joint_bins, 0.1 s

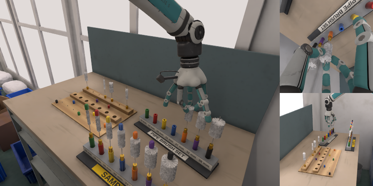R joints 9 54 68 -13 56 -4, 727 -156 195, 1 -20 -98, 100 4 0, 20, tips 0 -17 145, 90 -29 145, 9 15 146, -12 15 146, -89 -29 145. Torso joints 840. Base. Camera 288 -454 517, 52 71 -47, 81 -58 2

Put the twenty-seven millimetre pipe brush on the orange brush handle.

128 127 129 128 128 128 7 128 128 128 128 128 128 128 128 128 128 128 128 128 128 128 128 128 128 128
